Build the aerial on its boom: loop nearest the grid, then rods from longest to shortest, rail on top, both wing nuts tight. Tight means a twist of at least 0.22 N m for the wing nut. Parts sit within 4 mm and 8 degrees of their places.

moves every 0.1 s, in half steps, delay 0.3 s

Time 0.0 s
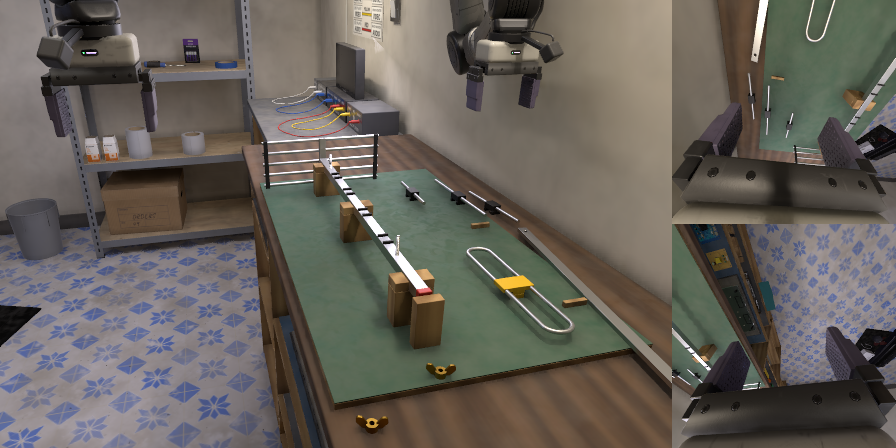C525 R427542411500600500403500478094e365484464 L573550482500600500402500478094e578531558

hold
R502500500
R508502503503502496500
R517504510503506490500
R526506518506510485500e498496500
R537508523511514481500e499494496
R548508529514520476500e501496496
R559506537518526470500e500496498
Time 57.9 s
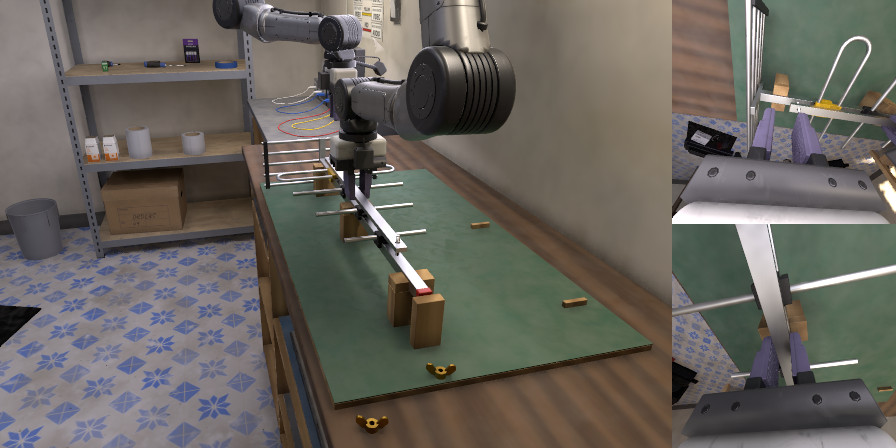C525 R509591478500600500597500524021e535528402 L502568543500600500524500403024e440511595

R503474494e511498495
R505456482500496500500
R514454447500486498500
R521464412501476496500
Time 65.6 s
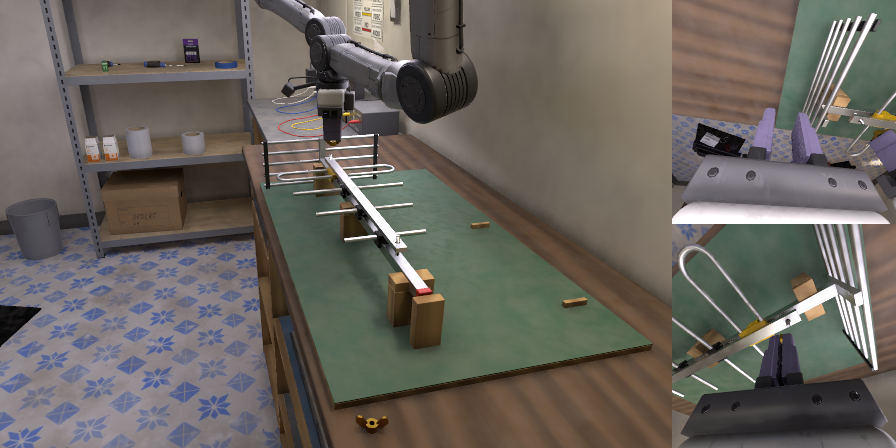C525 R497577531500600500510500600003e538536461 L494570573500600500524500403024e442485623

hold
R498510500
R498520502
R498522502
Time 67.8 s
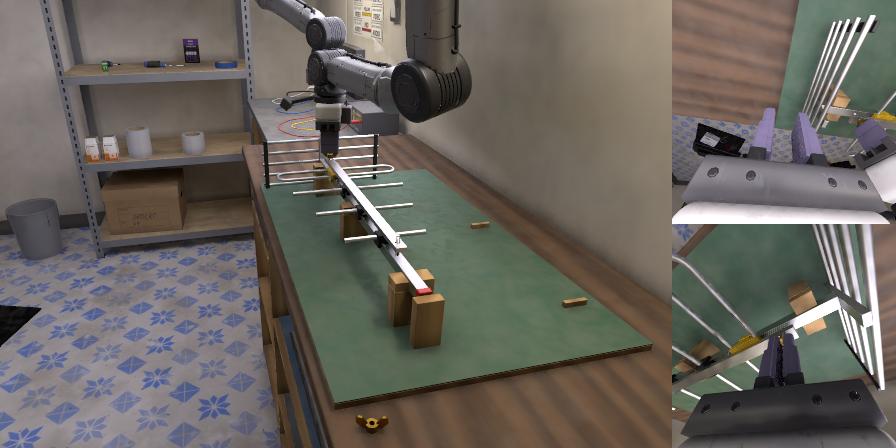C525 R496585532500600500510500600013e537536461 L494570573500600500524500403024e442485623

hold
R501486496
R501464492
R503456468
R506464430
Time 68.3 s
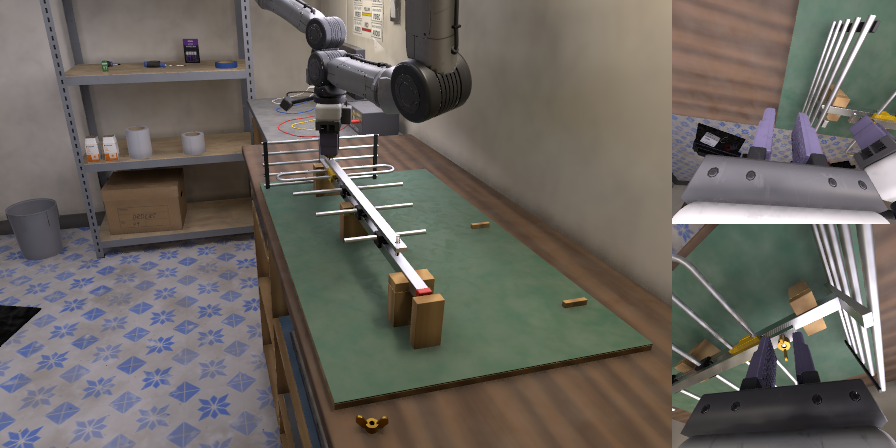C525 R496585532499600500510500600024e538536461 L494570573500600500524500403024e442485623

R509482394
R511498378
R510508374
R510512372498498498500
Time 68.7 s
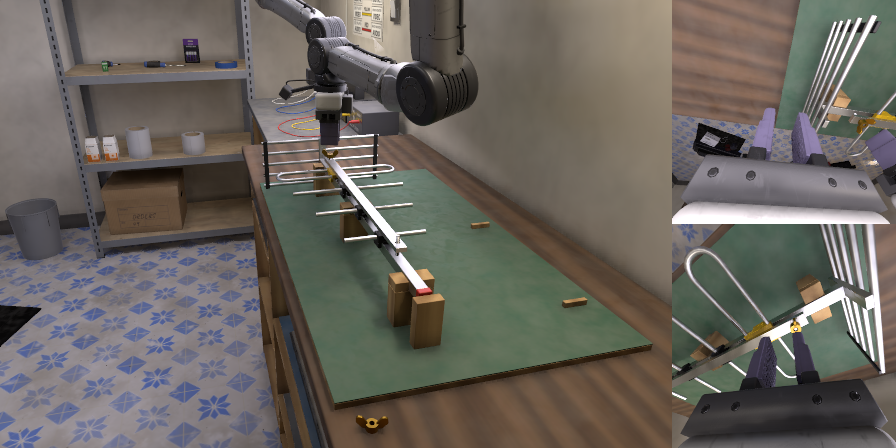C525 R497577522499600501510499600024e541537450 L494570573500600500524500403024e442485623

R510514372
R510514372500498500500
R510512372
R510512372
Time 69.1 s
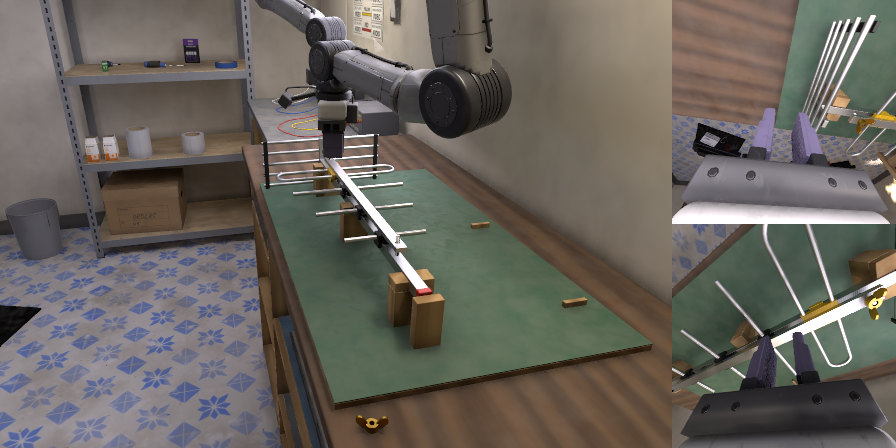C525 R499578496500600500509500600024e547534427 L494570573500600500524500403024e442485623

R510512374498498500500e527448397
R510514372e524440400
R510516374500498500500e520434402
R510516372e514428405
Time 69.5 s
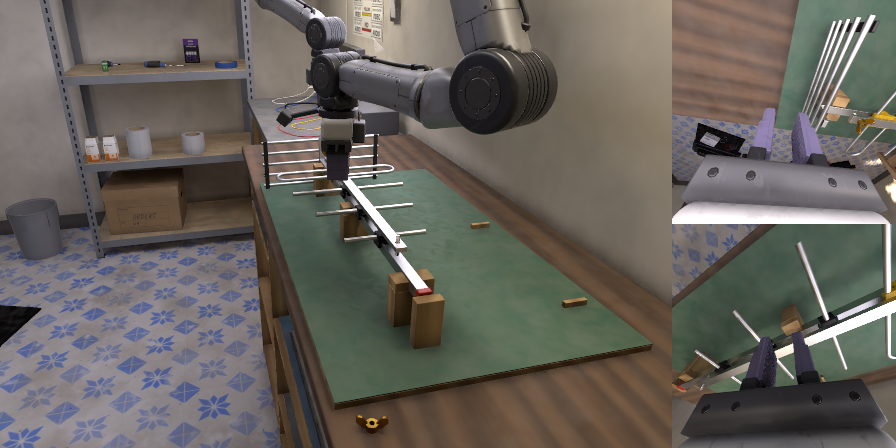C525 R501581469500600500508500600024e552525403 L494570573500600500524500403024e442485623

R510520374500498500500e503424408
R510522376e487420409 L500500500
R508524374e485420419
R510524372500498500500
